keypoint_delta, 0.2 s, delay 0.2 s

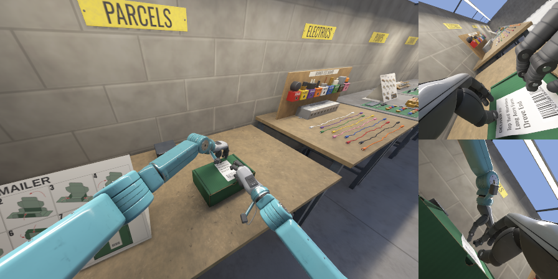R 110 442 436, -22 55 80, -32 -82 48, 20, tips 15 29 124, 21 64 125, 5 64 125. L 67 454 540, 16 97 19, -63 25 -74, 20, tips 13 -30 124, 21 -65 126, 4 -65 125. Base. Head 4 32. Camera 554, 0 53 85, 100 0 0

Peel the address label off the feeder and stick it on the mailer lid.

R541496528497504496495497500t500499500i500500500m500500500 L496510501491503491506497510t495512501i500500499m500501500 B500500500
